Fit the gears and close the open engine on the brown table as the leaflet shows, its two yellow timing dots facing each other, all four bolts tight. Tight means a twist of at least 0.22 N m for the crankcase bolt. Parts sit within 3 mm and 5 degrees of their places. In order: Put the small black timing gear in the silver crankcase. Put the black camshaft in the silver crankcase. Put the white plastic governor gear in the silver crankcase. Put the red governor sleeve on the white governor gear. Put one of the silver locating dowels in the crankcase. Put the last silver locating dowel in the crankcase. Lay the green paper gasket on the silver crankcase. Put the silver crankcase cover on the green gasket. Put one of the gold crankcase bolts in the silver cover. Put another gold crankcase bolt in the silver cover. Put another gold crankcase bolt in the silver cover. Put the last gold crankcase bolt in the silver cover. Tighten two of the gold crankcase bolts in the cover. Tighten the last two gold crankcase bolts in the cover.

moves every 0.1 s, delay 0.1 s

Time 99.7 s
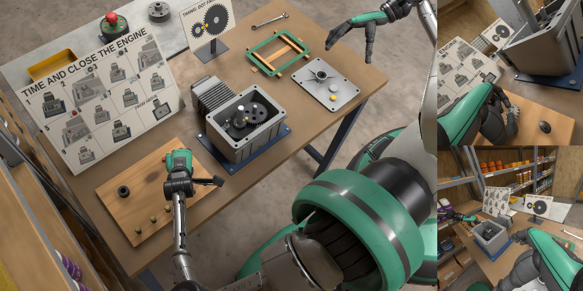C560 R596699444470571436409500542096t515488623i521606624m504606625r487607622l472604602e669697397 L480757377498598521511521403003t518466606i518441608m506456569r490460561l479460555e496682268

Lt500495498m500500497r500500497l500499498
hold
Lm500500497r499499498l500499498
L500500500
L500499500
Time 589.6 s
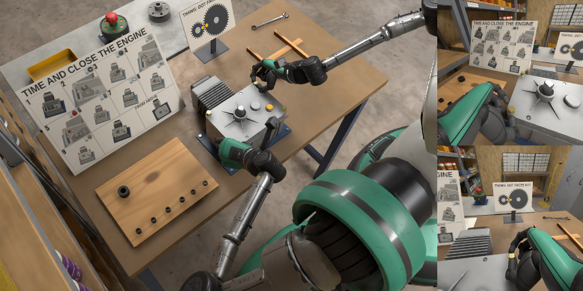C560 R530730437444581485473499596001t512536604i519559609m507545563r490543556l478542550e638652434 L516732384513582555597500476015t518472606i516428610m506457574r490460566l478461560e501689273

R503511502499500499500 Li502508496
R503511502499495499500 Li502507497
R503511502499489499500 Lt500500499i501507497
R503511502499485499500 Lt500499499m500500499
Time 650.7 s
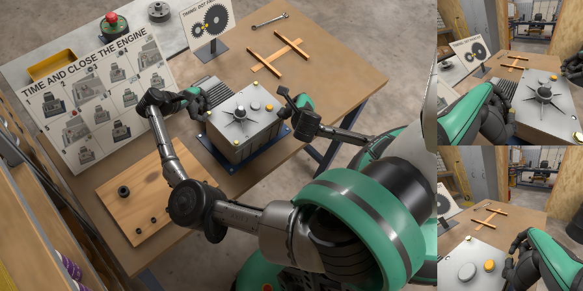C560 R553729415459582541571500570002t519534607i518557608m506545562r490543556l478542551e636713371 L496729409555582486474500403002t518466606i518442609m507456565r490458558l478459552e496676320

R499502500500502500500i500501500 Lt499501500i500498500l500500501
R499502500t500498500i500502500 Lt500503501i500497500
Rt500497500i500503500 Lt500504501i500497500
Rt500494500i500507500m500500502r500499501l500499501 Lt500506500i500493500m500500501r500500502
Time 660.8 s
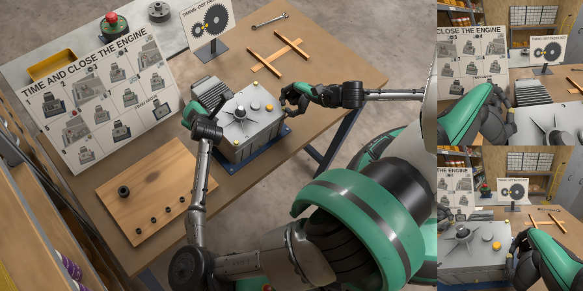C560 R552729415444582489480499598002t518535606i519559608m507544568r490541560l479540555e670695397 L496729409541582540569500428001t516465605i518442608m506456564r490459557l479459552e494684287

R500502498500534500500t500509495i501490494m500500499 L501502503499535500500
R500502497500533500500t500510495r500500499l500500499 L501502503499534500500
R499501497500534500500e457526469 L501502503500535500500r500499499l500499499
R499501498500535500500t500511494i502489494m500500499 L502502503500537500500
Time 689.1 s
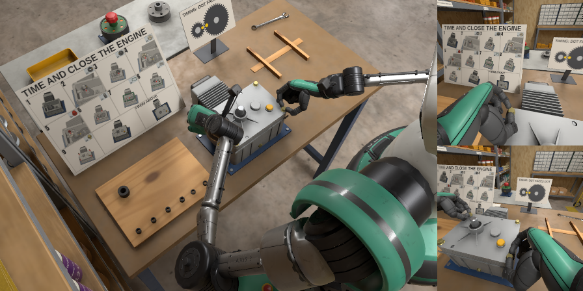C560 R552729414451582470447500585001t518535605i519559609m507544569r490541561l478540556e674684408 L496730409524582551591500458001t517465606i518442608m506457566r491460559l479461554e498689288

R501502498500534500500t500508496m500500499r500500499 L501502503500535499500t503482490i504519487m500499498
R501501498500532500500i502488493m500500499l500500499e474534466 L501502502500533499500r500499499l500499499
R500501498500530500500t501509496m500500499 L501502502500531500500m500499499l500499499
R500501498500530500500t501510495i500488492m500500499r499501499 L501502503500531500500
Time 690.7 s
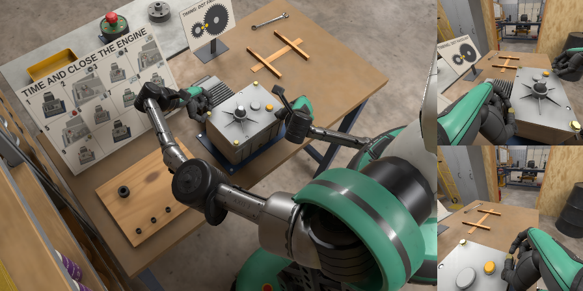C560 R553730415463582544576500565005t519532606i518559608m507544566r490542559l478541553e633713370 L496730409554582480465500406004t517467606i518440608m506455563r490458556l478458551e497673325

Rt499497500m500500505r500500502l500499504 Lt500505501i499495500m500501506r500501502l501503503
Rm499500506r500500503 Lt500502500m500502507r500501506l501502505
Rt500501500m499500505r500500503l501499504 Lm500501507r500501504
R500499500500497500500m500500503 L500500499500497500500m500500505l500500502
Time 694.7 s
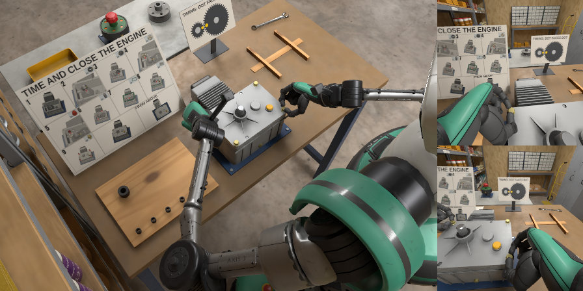C560 R552729415444582488478500598001t518535606i519558609m506544564r490541557l479540552e669697394 L496730409540582541571500430001t517465605i518442608m506456564r491459558l479459552e490678288

R501503497500529500500e471528470 L501502502499529500500
R500503498500529500500 L501502503499529500500
R500503498499530500500r499501499l500501499 L501502503500532500500r500499499l500500499
R500503498499532500500 L501502503500535500500
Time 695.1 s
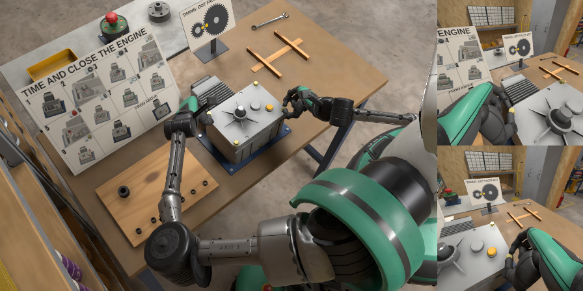C560 R552729415443582508514500599002t519534607i518558608m506545563r490541557l478541551e661706385 L496730409552582523542500409002t517465606i518442608m506455563r490458557l478458552e487673293

R499503498500534499500 L502502503500536500500
R498503498500534499500e451511476 L502502503500536500500
R498502498500534499500 L502502503500536500500
R498502499500529500500t500513493i503487493r500501500 L503501502499532500500t502488494i503514492
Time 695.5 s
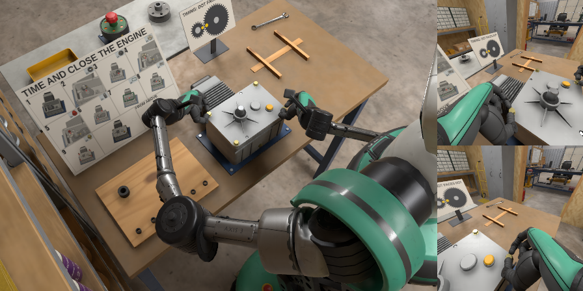C560 R553729415454582535561500579002t520534607i518557608m506545563r490542556l478542551e639713371 L496730409557582494489501401002t517465606i518442609m506455563r490458556l478458551e493675315

R498502499500518500500t500503499i501497499r500501500 L503501501499520499500t500497499i501503499
Rt500499500i500501500r500499500 Lt500501500i500499500
Rt500498500i500502500r500499500 Lt500501500i500498500
Rt500497500 Lt500502500i500497500
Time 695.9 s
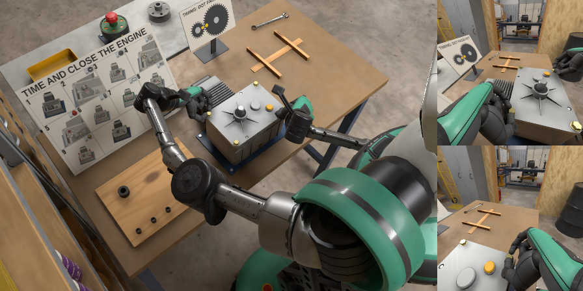C560 R553730415463582544577500564002t520534607i518558608m506545563r490542556l478542550e632713368 L496730409554582481466501406002t517466606i518442609m506455563r490458556l478458551e497672325

Rt500496501i499503500 Lt500503500i499497500
Rt500494501i499508500m500499503r500499502l500499501 Lt500507501i499493500m500501503r500501502l500501501
Rt499497500m500499507r500499504l500499503 Lt500505501m500501506r500503503l501503503
Rt498499499i499504499m500498507l501497504 Lt500502500i500497499m500500506r500501506l501502505
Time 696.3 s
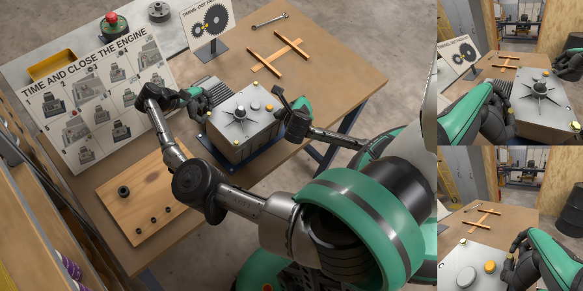C560 R552730415463582544576500564011t520528608i517564608m506544565r490541557l478541551e632713368 L497730409554582480466500406011t517472606i517436609m506456565r490458557l478459551e497673325

Ri500500499m500500506r500500506l501498505 Lt500499500m500500506r500501504
Rm500500505l501499503 Lm500500505r500500503l500500502
Ri500499500r500500504 Lm500500504r500500502l500500502
Rl500500502 Lr500500502
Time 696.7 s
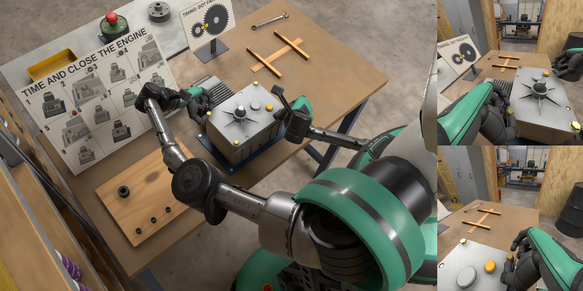C560 R552730415463582544576500564011t518528607i517566607m506543573r490540563l479539556e632713368 L497730409554582480466500406011t517472606i518435608m506457572r490460562l478461556e497673325

Rr500500502 Lr500500502
Lm500500501r500500502l501500502
Rl501500502 Lr500500502
R501500501500491500500 L499500499500490501500l500500502
R502500502500479500500 L499501498500477501500l500500501e481509454
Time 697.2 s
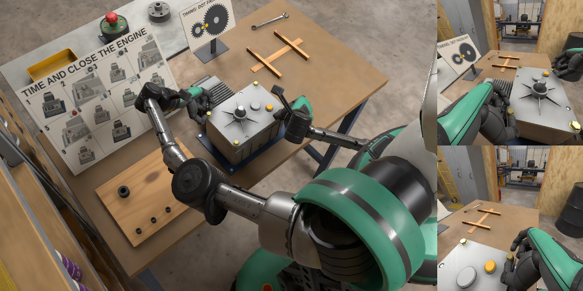C560 R552730415463582544576500565011t518528607i517566608m506543574r490540566l479539559e632713368 L497730409554582481466500406011t517471606i518434608m506456574r490460565l479461559e497673325

R502500501500470500500e544496521 L499501496500468500500
R502499500500466500500 L501500496500464500500
R502499501499466500500 L501500496500464500500
R502499502499468500500 L501499497501465500500
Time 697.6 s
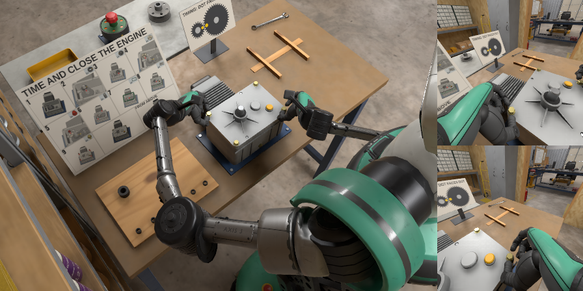C560 R552730415447582522538500593011t518528606i517566608m506543574r490540566l479539560e651710378 L496731409556583508516499401011t517471606i518434608m506456574r490460566l479461560e489675300

R501499502500469501500e540480528 L501500498501467500500
R500500502500471501500 L502500498501470499500e497497477
R500500502499472500500 L503499498500471499500
R500499502499471500500 L502499499500470499500
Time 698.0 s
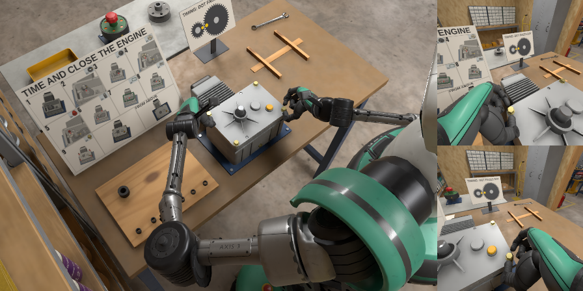C560 R552730415443582502503500600011t518528606i517566608m506543574r490540566l479539560e663704387 L496731409549582529551500414011t517471606i518434608m506456574r490460566l479461560e487673292

R500499503500469500500 L501499499500468500500
R500499503500468501500 L501500499500465500500
R499499503499467501500 L500500500500463501500
R499499503499466500500 L500500500500463501500
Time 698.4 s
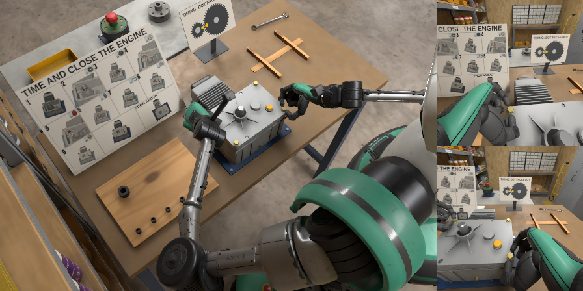C560 R552730414448582478460500592011t518528606i517566608m506543574r490540566l479539560e672692399 L497730409532582548583499445011t517471606i518434608m506456574r490460566l479461560e492681287

R499499503499466500500 L500500500500463501500
R499499503499466501500 L501501499500463500500e525526526
R499499504499467501500 L502502499500463500500
R498498504500476501500t500505500i501495500 L501502498499472500500t500495500i500505500
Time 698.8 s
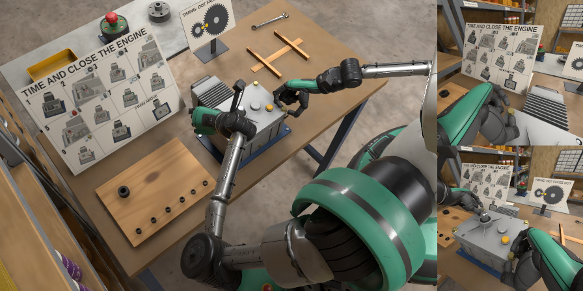C560 R552730413464582456423500563011t518528606i517566608m506543574r490540566l479539560e673678413 L496730409505581558600500492011t517471606i518434608m506456574r490460566l479461560e502693293

R498497503500488501500 L501501499
Ri501495500 Li500505500
Ri500495500 L500501499499499500500i500505500
Rt500501500i500495500 Lt500499500i500505500
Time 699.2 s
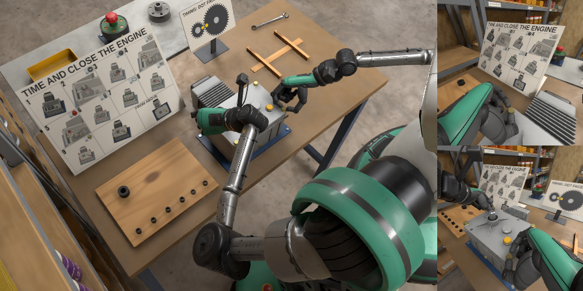C560 R552729414471582451413500550004t518533607i518560608m506543574r490540566l479539560e670674418 L496731409495582557600500510004t517467606i518440608m506456574r490460566l479461560e507697300

Rt500502500i500495500 Lt500498500i500505500
Rt500503500i500500499 L500500500t500501499i500501499
Rt500502498i501496498 Lt501493496i501507495m500500498r500500499l500500499
Rt501510494i502489494m500500498r500500498l500500498 Lt502486492i503514491m500500497r500500497l501500497
Rt502516490i504483489m500500497r500500497 Lt503482490i504517488m500500497
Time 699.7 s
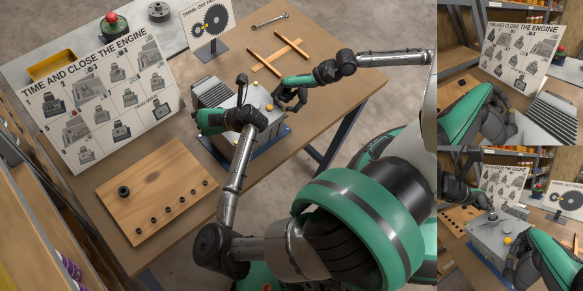C560 R552729414471582451413500550001t518534606i518558608m506543574r490540566l479539560e670674418 L496731408494582557599500511002t517466606i518442608m507456573r490460565l479461559e507697300

R501501499500508499500t502518489i504482488m500500497r500500497l501500497 L500500501500508500500m500500497r500500497l501499497
R503501498500520499500i504481488m500500497r500500497 L499500501500521500500t503482490i504519488m500500497r500500497e482487481
R503502497500529500500t501514492i503485491m500500497r500500497l501501497 L498500502500532500500m500500497r500500497l500500498
R502502497500533500500t501516491i503483490m500500497r500500497 L498500502500536500500m500500497r500500497l500500498
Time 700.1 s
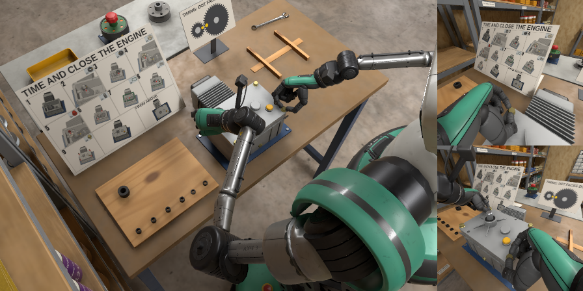C560 R552729414464582456423500564001t518535606i519558608m506543570r490540562l479539556e673677414 L496731408504582557600500493001t517465606i518442608m507456569r490460561l479460555e502693294

R502502497500534500500t502517490i504481488m500500497r500500497l500500498 L498501503500537500500
R502502497500535500500t502518489i504480487m500500497r500501497l500500498 L499501503500537500500i504519487m500500497r500499497l500499498e476471486
R502502497500534500500m500500497l500500498 L500502503500536500500
R502503498500533500500r500501498l500501498 L501502503500534500500m500500497l500499498
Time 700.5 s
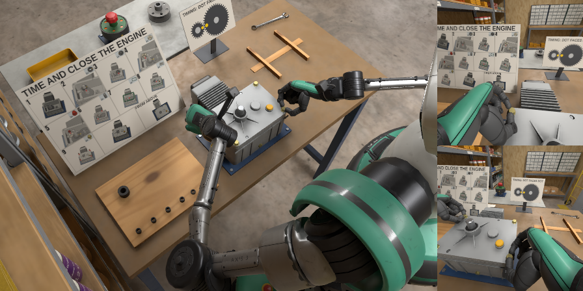C560 R552729415449582475455500589001t518535607i518558609m506543566r490541559l479540553e673687405 L496730408529582549587500450001t517465606i518442609m507456566r490460559l479460553e495685287

R501502498500532500500m500501498r500501498e478535467 L501502502500532500500m500499498r499499499
R501502498500530500500 L501502502499530500500
R501502498500528500500 L501502502499528500500
R501503498500528500500m500501499r499501499l500501499 L501502502499529500500r500499499l500499499
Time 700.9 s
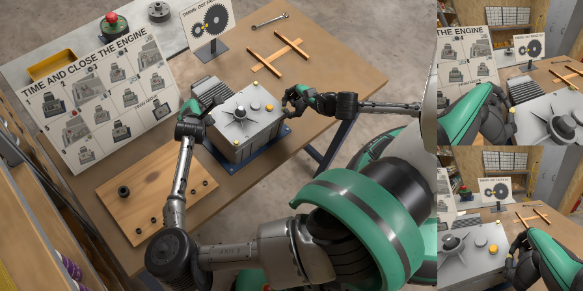C560 R552729415443582499498500600001t518535607i518558609m506544563r490542557l479541552e666700392 L496730409547582532556500417001t517465606i519442609m507455563r490459557l478459551e487673290

R500503498500530500500e464522473 L502502503500531500500
R500503498500532500500 L502502503500534500500
R499502498500533500500 L502502503500536500500
R499502498500534500500e452512476 L502502502500537500500
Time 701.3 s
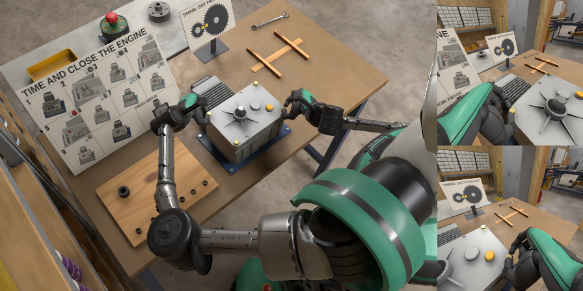C560 R553729415448582525543500590002t519534607i518557609m506545563r490543556l478542551e648711378 L496730409557582506511500401002t517465606i519442609m507455563r490458556l478458551e489674305

R498502499500534500500 L502502502499536500500
R498502499500528500500t500511494i502489494 L503501501499529500500t502490495i502511493
R499502500500515499500t500501500i500499500 L503501500499516500500t500499500i500501500
Rt500499500i500501500 Lt500501500i500499500
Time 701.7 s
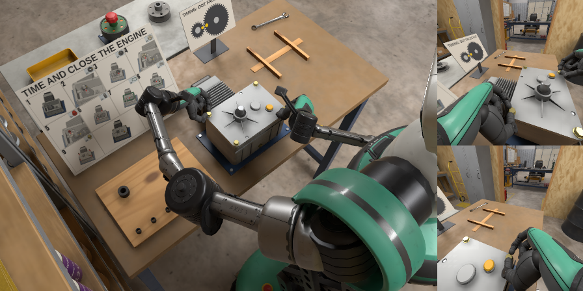C560 R553730415461582542574500568002t519534607i518557609m506545563r490543556l478542551e634713372 L496730409554582484471500404002t517465606i518442609m507455563r490458556l478458551e495672322

R499502500500501500500t501498500i500502500 L502501498499502500500t500502500i500498500
Rt500497501i500503500 Lt500503500i500497500
Rt500497500i500503500 Lt500503500i500497500
Rt499494500i499508500m500499504r500498502l500499501 Lt500505500i499493499m500501504r500502502l500501501
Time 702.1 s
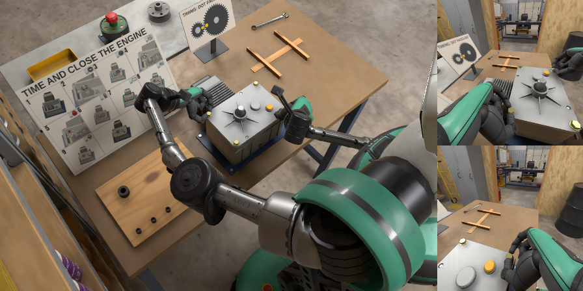C560 R553730415463582544577500564005t520532607i518559609m506545563r490543556l478542551e632713371 L496730409554582480466500406005t517467606i518440609m507455563r490458556l478458551e496672325

Rt499497500i499506500m500499506r500498506l501498505 Lt500503500m500500506r500502506l501502505
Rt498499499i499503499m500500506r500500505l500499504 Li499497499m500500506r500501506l500502504
Rm500500506r500500503l501498503 Lm500500506r500500504l501502504
R501500501499494500500m500500505r500500502l501499504 L500500500500494500500t501500500m500501505r500500502l501502503
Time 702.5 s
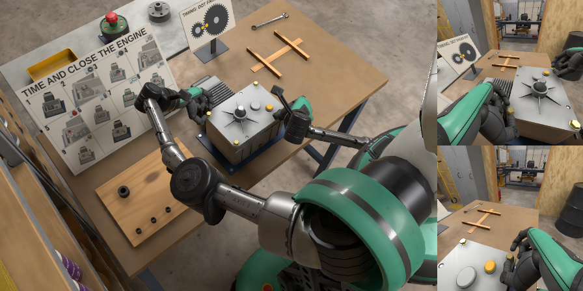C560 R552730415463582544577500564012t518528607i517566608m506544569r490541561l478540555e632713371 L496731409554582480466500406012t517471606i517434607m507456570r490460562l478460555e496672325

R502500502499482500500m500499504r500500502 L500501499500481500500r500500502l501501503
R502500502500472500500m500500502r500500502l500501503e541496519 L499501497500470500500r500500502
R502499500500467500500r500500502l500500501 L500499496500465500500r500500502
R502499500500467500500m500500501r500500502l500500501 L501498497501464500500r500500502l500500501e483496448
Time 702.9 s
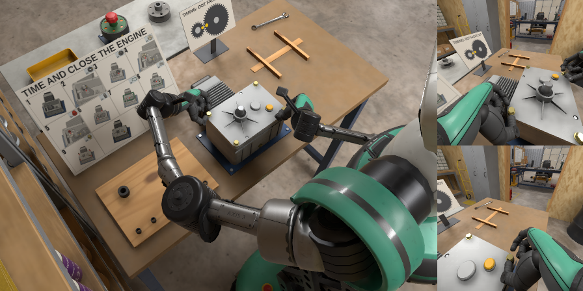C560 R552730416453582532557500582011t517529606i517566608m506544574r490541563l479539559e646711377 L496731409557582495493499400011t518471606i517434607m507457574r490460564l479462558e490675307

R502500501500467500500r500500502 L502499497501465500500
R501500503500469501500e542480528 L501500497501467500500l500499501
R501499503499471501500r500499501 L501500499500469499500e496495476
R501499503499473500500 L502500499500471499500
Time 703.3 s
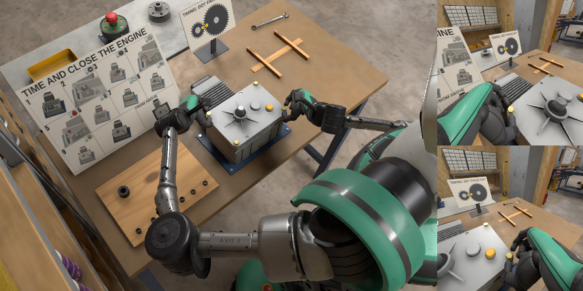C560 R552730415444582512520500598011t517529606i517566608m506543574r490541565l478539559e658707385 L496731408553583519535500406011t518471606i517434607m507457574r490460566l479461559e486671295

R500500502499472500500 L503501498500471499500
R500499502500470501500 L502499499501469500500
R500499502500469501500 L501500499500466500500
R499499502499467500500 L500499500500464501500
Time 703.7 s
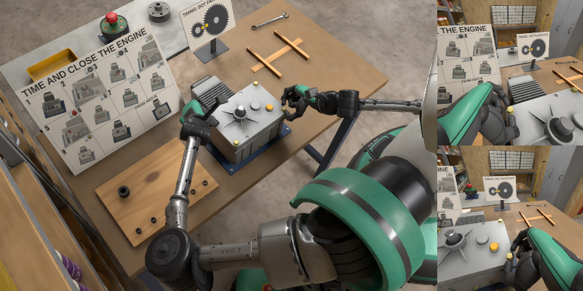C560 R552730414445582486475500597011t517529606i517566608m506543574r490540566l478539559e672693399 L497731409540582542573500432011t518471606i517434607m507457574r490460566l479461559e490678287

R499500503499466500500 L500499500500463501500
R499499504499466500500 L500500500500463501500
R499499504499466501500 L501501499500463500500
R498498504499467501500 L502502499500463500500e525523529
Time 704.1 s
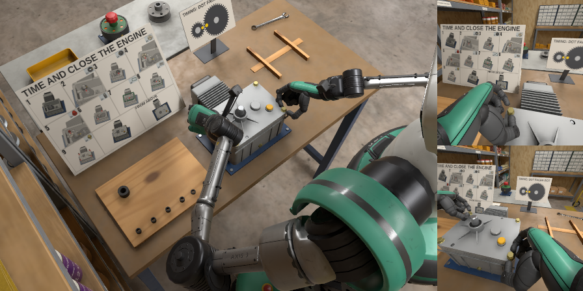C560 R552730414458582462434501575011t517529606i517566608m506543574r490540566l478539559e673678413 L496730409514582556597500475011t518471606i517434607m507457574r490460566l479461559e500691292

R498498504500472501500t500504500i500496500 L502502498499468500500t500497500i500504500
R498498503500483501500t500505500i501495500 L501501499499480501500t500495500
Ri501495500 Li501505500
Ri501495500 L499502499499498500500i501505500
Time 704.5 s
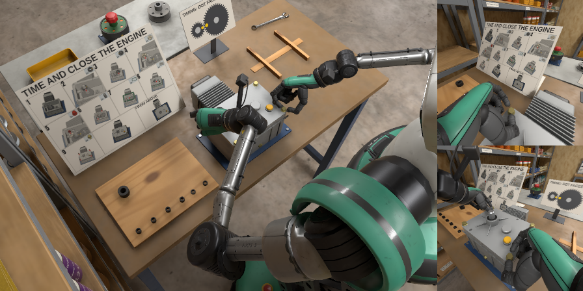C560 R552730414471582451414500551007t517532606i518563608m506543574r490540566l478539559e670673418 L496730409495581558600500509007t518469606i518437608m507457574r490460566l479461559e505695300

R500499499i500495500 Li501505500
Rt500501500i500495500 Lt500504500i500505500
Rt500503500i500500499 L500500500t500502500i500501500
Ri500501499 Lt501494497i501506496m500500499r500500498l500500499
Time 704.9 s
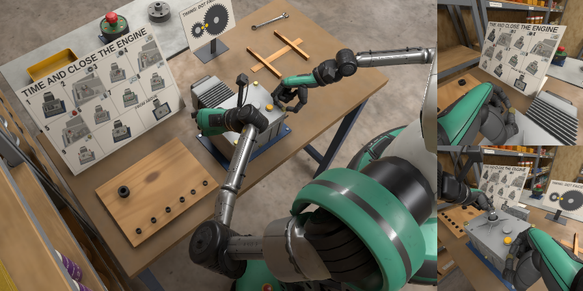C560 R552729414471582450413500550002t517534606i518559609m506543574r490540566l478539559e670673418 L496731408494582557599500511003t518467606i519442608m507457574r490460566l479461559e505695300

Rt501504498i501494497m500500499r500500499 Lt501487494i502510493m500500497r500500497l500500497
Rt501510494i502487494m500500497r500500497l501501498 Lt502484492i503514490r500500497l501500497
Rt502517489i504481488 Li504515490m500500497r500500497
Ri504481488m500500497r500500497l501500497 Lt502483491i504517489m500500497r500500497l501499498
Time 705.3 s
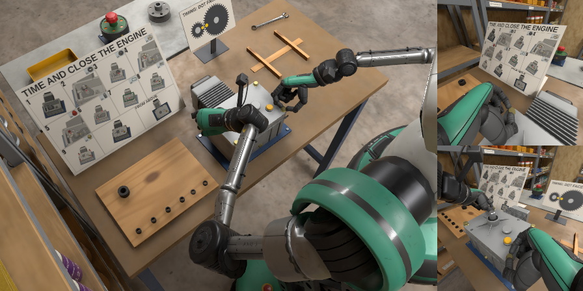C560 R552729414471582450413500550001t518534606i518558608m506544572r490540564l479539558e670673418 L496731408494582557599500511001t517466605i518442608m507457571r490460563l479461557e505695301

R501501499500503500500t502519488m500500497r500500497l500500498 L500500500500504500500i504518489m500500497r500500497l500500498
R502501498500514499500m500500497l500500498 L499500501500515500500t503482490i504518488m500500497r500500497l500500498
R502502497500525499500m500500497r500500497l500500498e512515483 L498500502500527500500m500500497r500499497l500500498
R502502496500531500500m500500497l501501498 L498500502500534500500m500500497l500499498
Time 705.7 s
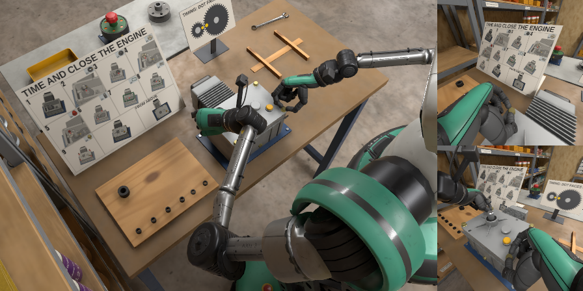C560 R552729414468582453417500556001t518535607i519558608m507544569r490540561l479540556e671673418 L496731408498582557600500503001t517465606i518442608m507457567r490460560l479460554e504694298

R502502496500534500500m500500497r500501497l501501498 L498500502500536500500
R502502496500535500500 L499501503500537500500t503483490m500499498r500499498l500499498e476472483
R501503497499535500500m500500497r500501498l500500498 L499501503500536500500
R501503497499533500500 L500501502500535499500
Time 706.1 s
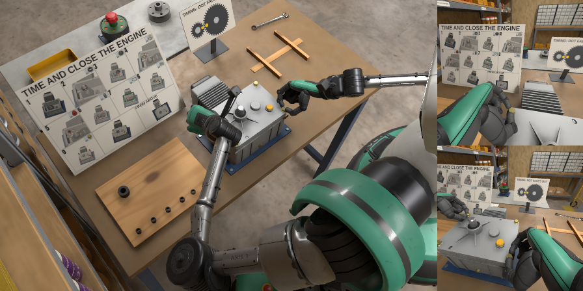C560 R552729415451582472450500587001t518535607i519558608m507544565r490541558l479541553e674685407 L496731409525582551590500456001t517465605i518442608m507456564r490459557l478459552e495685288

R501502497500532500500 L501501502500534499500m500499499r499499499l500499500
R501502497500530500500m500501499r500501499l500501499 L501501502500531500500
R500502498500528500500 L501501502500528500500
R500503498500527500500 L501501502499527500500
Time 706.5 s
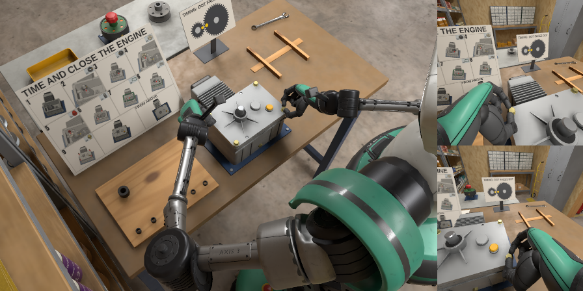C560 R552729415443582496492500600001t518535607i519558608m507544563r490541557l479541552e667699393 L496730409546582534560500420002t517465605i518442608m507455563r490458556l478458551e487673289

R500503498500528500500r499501499 L501502503499529501500
R500503498500529500500 L501501503500531500500
R499503498500531500500e458517474 L502501503500533500500
R499503498500533499500 L502501503500535500500
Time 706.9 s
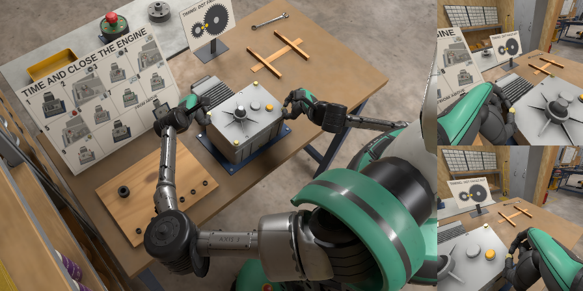C560 R552729415445582517530500595001t518535607i519558608m507545563r490542556l478541551e655709381 L496730409555582514524500403002t517465606i518442608m507455563r490458556l478458551e487672298

R498503499500534499500 L502501502500536500500
R498503499500533500500t501517490i503483489r500501500 L502501502500535500500t503484492i504517489r500499500
R499502499500524500500t500508496i501492496 L502501501500526500500t501493497i502508496
R499502500500512500500t501500500i500500501r500499500 Lt500501500i501500500r500501500
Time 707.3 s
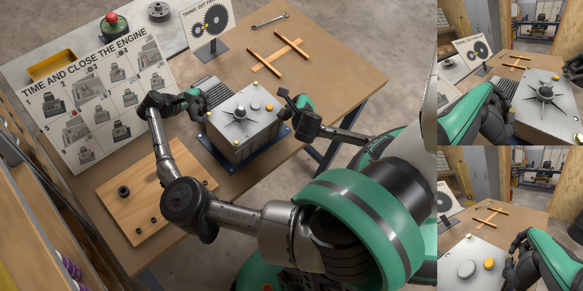C560 R553730415459582540569500572002t518535606i519558608m507545563r490542556l478541551e637713371 L496730409556582487477500403002t517465606i518442608m507455563r490457556l478458551e493673318

Rt500499500i500501500r500499500 L502501499499504500500i500499500r500501500
Rt500498500i500502500 Lt500502500i499498500
Rt500497501i500503500 Lt500503500i499497500
Rt500495501i500504500 Lt500505501i499496500
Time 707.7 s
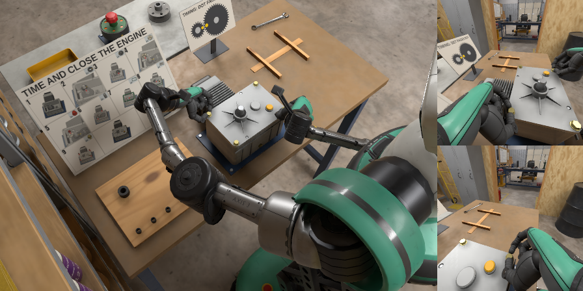C560 R553730415463582544576500564004t518533606i519560609m507545563r490542556l478541551e632713369 L496730409554582480465500406004t517467606i518440608m507455563r490458556l478458551e496672325

Rt500494501i499506499m500499505r500500503l500500503 Li499494499m500501505r500500503l501502502
Rt499497499m500498507r500499504l500499503 Lm500502507r500501504l500501503
Rt499499499m500499508r500499507l501498506 Lm500502508r500502507l501502505
Rm500500506 Lm499500506r500501505l500501503
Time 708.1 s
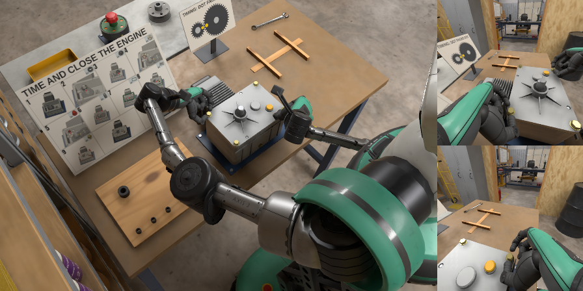C560 R552730415463582544576500564011t518528607i518565608m507543567r490541559l478541553e632713369 L496731409554582480466500406011t517471606i517435608m507456567r490459559l478459553e496672325

Rm500501504r500499504l500500503 Lr500500504
Rr500500502l500500502 Lm500500502r500500502l500500502
Rm500500501r500500502 Lr500500502
Li500501500m500500501
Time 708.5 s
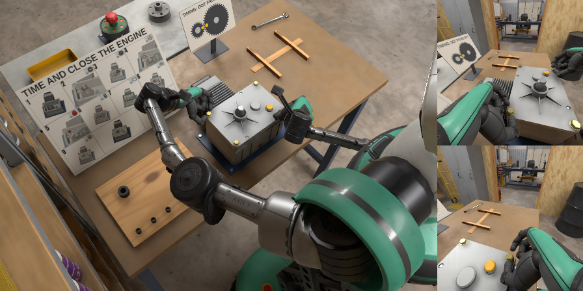C560 R552730415463582544576500564012t517528606i518566608m507544573r490540565l478540558e632713369 L496731409554582480466500406011t517471607i517434607m506457573r490460565l478460557e496672325

Ri500499500m500500501l500500501 Lr500500501l501500502
R501500500500496500500e506499506 L500500500500496500500
R501500501500485500500e522499512 L500501499500484500500
R501500502500474500500 L500501498500472500500
R502500501499468500500 L501500496500465500500e478503440
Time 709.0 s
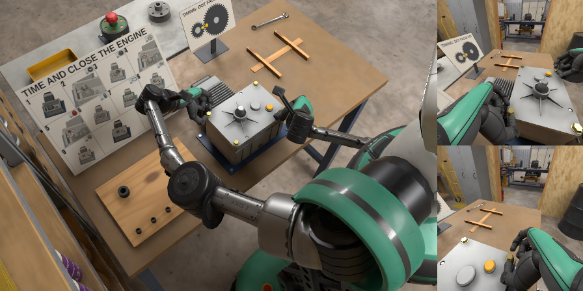C560 R552730415460582541571500570011t517528606i518565608m507544574r490540566l478539560e636713371 L496731409555582485474500404011t517471607i517434608m506457574r490460566l479461559e494673320

R502499500499466500500 L501499496501464500500e482495447
R502499501500467500500 L502500497501465500500
R502499502500469500500 L502500498500467500500
R501500503499472501500e536480527 L502500498500470500500e493491476
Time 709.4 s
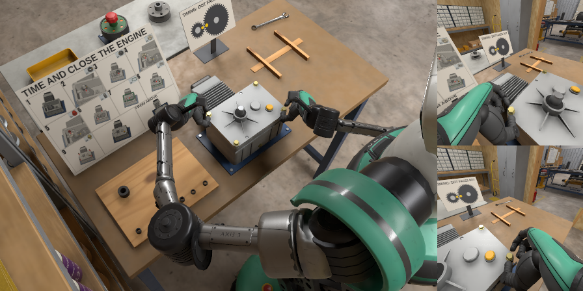C560 R552730415446582516528500596011t517528606i518565608m507544574r490540566l478539560e657707382 L496731409555582515527500404011t517471606i517434608m506457574r490460566l479461559e486670296

R500500502499474501500 L502500498500473499500t500501500
R500499502500475501500 L502500499501474499500
R500499502500473500500 L502500499501472500500
R500499503499472500500 L501500499500469500500
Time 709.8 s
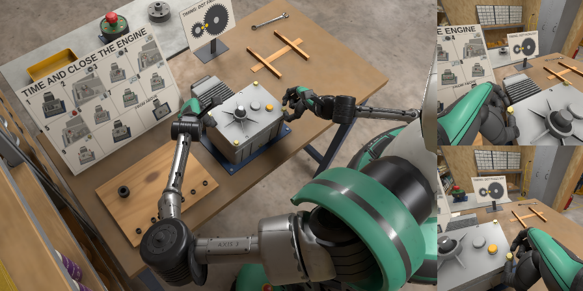C560 R552730415443582498496500600011t517528606i518565608m507544574r490540566l478539560e666701390 L497731409547582532557499418011t517472606i517434608m506457574r490460566l479461559e486670291

R500500503499469500500e519464536 L500500499500466500500
R499500503499467501500 L500499500500464501500
R499499503499466501500 L500500500500463501500
R499498503499466500500 L501499500500463500500
